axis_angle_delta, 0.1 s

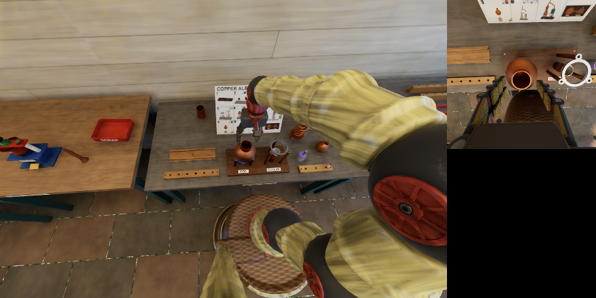R 406 51 264, 1 0 -100, 0 -100 0, 67. Base. Camera 38 188 872, 47 -3 -88, -6 -100 0

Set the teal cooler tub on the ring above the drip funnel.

position: 0.0 0.1 0.0
base: 0.0 -0.3 0.0
